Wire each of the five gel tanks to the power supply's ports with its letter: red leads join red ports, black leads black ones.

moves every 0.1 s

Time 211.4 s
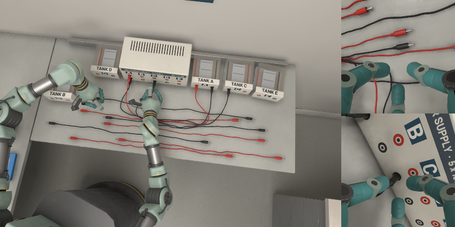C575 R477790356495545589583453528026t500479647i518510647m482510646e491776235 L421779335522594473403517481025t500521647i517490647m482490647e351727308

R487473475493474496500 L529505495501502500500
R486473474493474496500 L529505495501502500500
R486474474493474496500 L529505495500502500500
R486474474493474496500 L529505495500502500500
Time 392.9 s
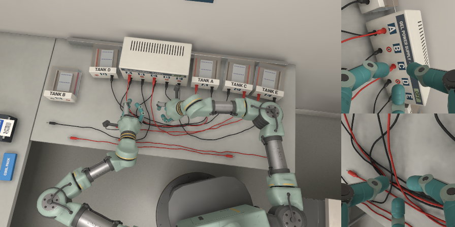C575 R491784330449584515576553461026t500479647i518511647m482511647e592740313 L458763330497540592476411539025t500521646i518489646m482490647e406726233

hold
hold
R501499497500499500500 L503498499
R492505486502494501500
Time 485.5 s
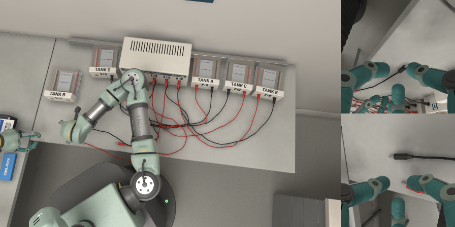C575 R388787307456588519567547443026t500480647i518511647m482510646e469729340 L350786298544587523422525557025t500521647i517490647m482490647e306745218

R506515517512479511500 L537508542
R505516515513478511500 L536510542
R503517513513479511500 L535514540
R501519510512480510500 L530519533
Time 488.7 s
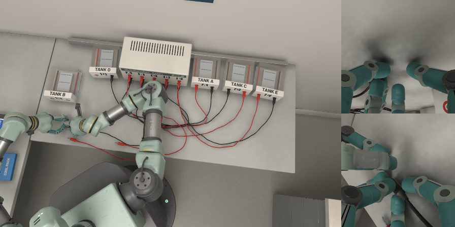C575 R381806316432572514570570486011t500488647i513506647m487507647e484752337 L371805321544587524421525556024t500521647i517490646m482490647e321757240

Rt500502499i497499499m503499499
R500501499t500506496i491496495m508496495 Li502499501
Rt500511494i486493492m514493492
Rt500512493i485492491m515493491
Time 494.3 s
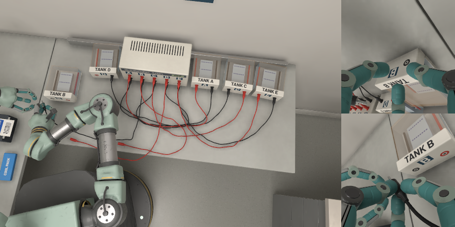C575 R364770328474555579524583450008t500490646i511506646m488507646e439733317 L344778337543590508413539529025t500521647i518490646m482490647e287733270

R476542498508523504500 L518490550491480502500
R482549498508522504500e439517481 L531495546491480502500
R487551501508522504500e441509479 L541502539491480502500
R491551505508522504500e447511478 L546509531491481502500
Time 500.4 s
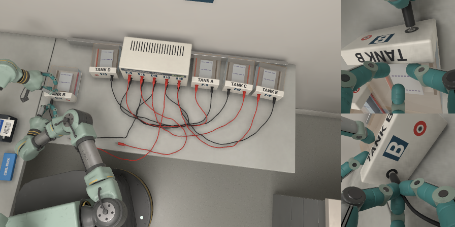C575 R356798338510541591497591459000t500495643i508505644m491505644e411745306 L362788358537593507408538485024t500520646i517490646m482490647e317733288

R505498512t500505497i488493493m511494494
R504498512t500506497m512493493
R504498512t500502499i493495496m507496496
Rt500498502i498498500m502499500
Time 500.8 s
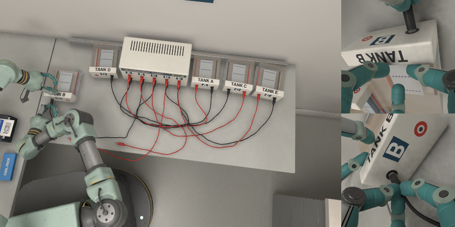C575 R356798338509542590497591458000t500496643i508505644m491505644e411745307 L362788358537593507409538485025t500520646i517489647m482490647e317733288

Ri497498499
hold
Rm503498499
hold
Lt500508503
R503499503t500499500i497498499 L502505498i508500502
R502499499500500500500t500494501i502500501m499500501 L502498499
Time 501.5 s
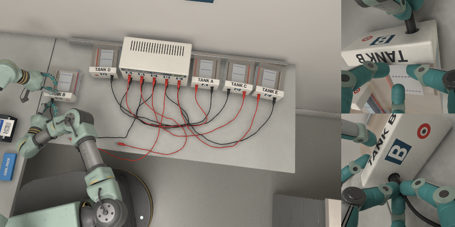C575 R357798340509541591497591459003t500494644i509506644m490506644e412745307 L362788358537593506409538485025t500520646i518489647m482490647e317733288

R501498495t500488502i507503502m494503502 L502494499
R500497491t500487502i509505502m492504502
R500491487500498500500i509505502m492505502 L500488498501501500500i501500501
R499478481499494500500i504502501 L498476495502503499500t500504501i495500499
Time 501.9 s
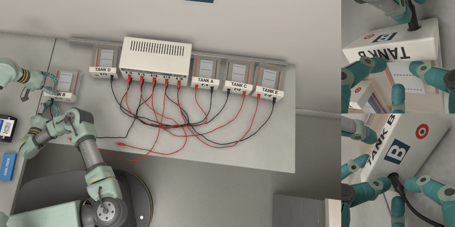C575 R357798339510541591497591459020t500481646i515509646m485509646e411745307 L363787358537593506408537485032t500524648i525490648m482490647e317732288

R500467475498489499500t500499500m499501500 L493465489504505499500t500501500i493500498e482482494
R502462467496484498500 L486460479507508498500t500495498
R504462460495480497500 L478465469509511498500t500494498
R505465455495478496500 L471478460509512497500
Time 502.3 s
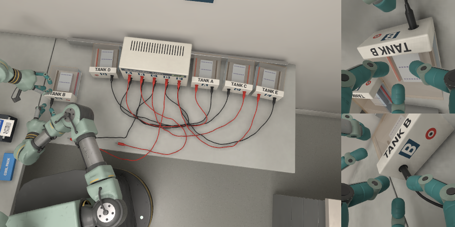C575 R356788330497544590504590456026t500479647i518510647m482510646e414736310 L359777354538592509408539494027t500523647i518489647m482490647e307727284

R508471458495477496500 L467493456509513497500t500497499
R515479467495476496500e535492513 L466508455509513497500
R520490483494476496500 L468520458510513498500
R521501502494477496500 L474527464510513497500
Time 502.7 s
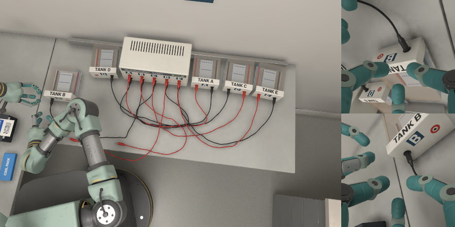C575 R358781320480549585517587454025t500479647i518510647m482510646e422731313 L350776343542590512409541508025t500521647i518489647m482490647e289731273

R517507513495480497500 L481525473508511498500
R510507513497486498500 L489517483506508498500
R504503507499491499500
L498502496501502500500
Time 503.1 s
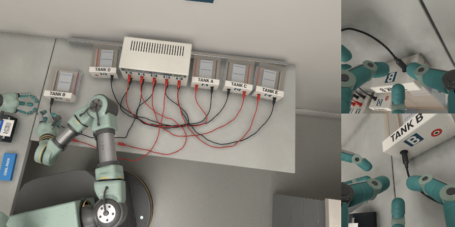C575 R362784323465554577530584454025t500479647i518510647m482510646e438735317 L344783335545588515412542522025t500521647i518489647m482490647e282738265

R501499499
hold
hold
B499498500
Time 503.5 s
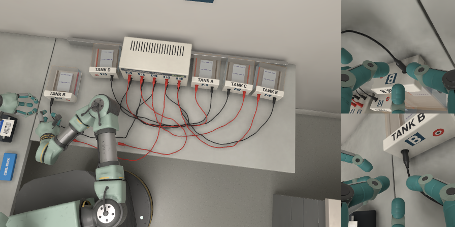C575 R362784323464554576531584455025t500479647i518510647m482510646e439735317 L344784334545588515412542522025t500521647i518489647m482490647e282738265

B497491500
B493480500
B489469500
B486458500
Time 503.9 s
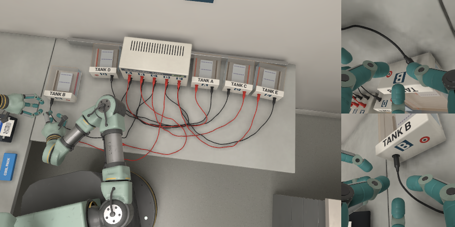C575 R369784322465554576531584455025t500479647i518510647m482510646e446735316 L350784334546588515412542522025t500521647i518489647m482490647e289738264

B483449500
B480442500
B478438500
B477435500
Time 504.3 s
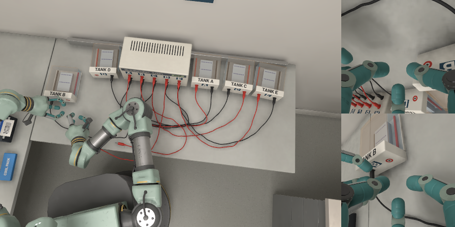C575 R397784319464554576531584455025t500479647i518510647m482510646e470735314 L379783331545588515412542522025t500521647i518489647m482490647e313738262

B477434500
B477435500
B479438500
B481444500
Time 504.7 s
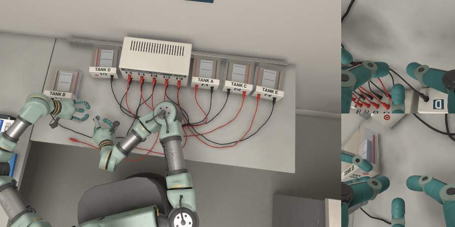C575 R422784317464554576531584455025t500479647i518510647m482510646e498735311 L403783328545588515412542522025t500521647i518489647m482490647e341738259

B483451500
B486460500
B490470500
B494482500
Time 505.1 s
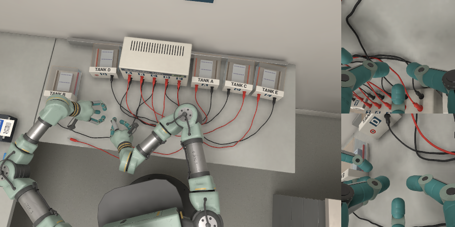C575 R441784315464554576530584455025t500479647i518510647m482510646e516735309 L423783327545588515412541522025t500521646i518489647m482490647e359738258

L497500499
hold
hold
hold
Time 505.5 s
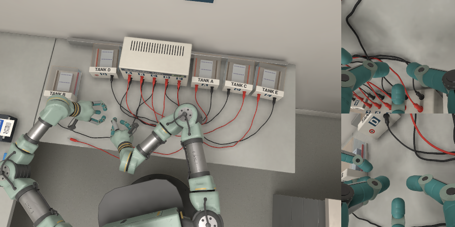C575 R441784315464554576531584455025t500479647i518510647m482510646e517735309 L422784327546588515412542522025t500521646i518489647m482490647e361738257

hold
hold
hold
hold
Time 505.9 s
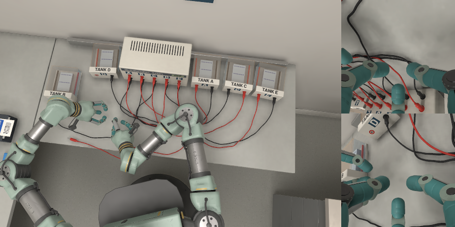C575 R441784315464554576531584455025t500479647i518510647m482510646e518735309 L423784326545588515412542522025t500521646i518489647m482490647e361738257

hold
R503501494498493499500 L501500492503504499500
R507502489497486498500 L503502485506508498500
R511504484495480497500 L504505477509511498500
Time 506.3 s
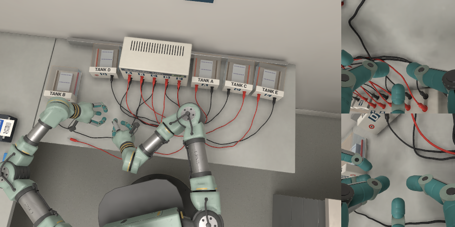C575 R442785314460556572535582456025t500479647i518510647m482510646e520734310 L423784324547587515413542527025t500521646i518489647m482490647e360739256

R512505479495477496500 L505506472510512498500
R513507477494475496500 L505507469510513498500
R513508475494475496500 L505508467510513497500
R513509475494475496500 L504509467510514497500
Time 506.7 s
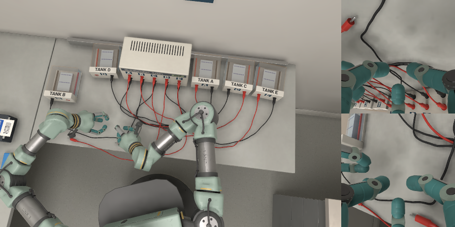C575 R445787308448561559548579460025t500479647i518510647m482510646e532732310 L424786317550584518418540541025t500521647i518489647m482490647e354744249

R512509475494475497500 L505510467510514497500
R512510475494475497500 L505510467510514497500
R512511476494475497500 L505511468510513497500
R511512477494475496500 L506513469510513497500
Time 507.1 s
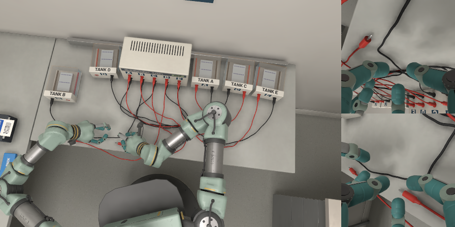C575 R448790300437567540559574470025t500479647i518510647m482510646e543731310 L426790307556581519426538556025t500521646i518489647m482490647e350749241

R509514478494476496500 L507515472510513497500
R505516483495477497500 L507518478509512497500
R502518489495480498500 L507519486508509498500
R500514494497486499500 L505514492505506499500
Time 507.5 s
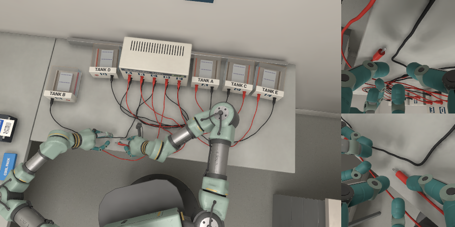C575 R450795294433571521568571481025t500479647i518510647m482510646e549728309 L428795300560577520435533568025t500521646i518489647m482490647e348755234

R500508497498492499500 L503508496
hold
L501500499
hold
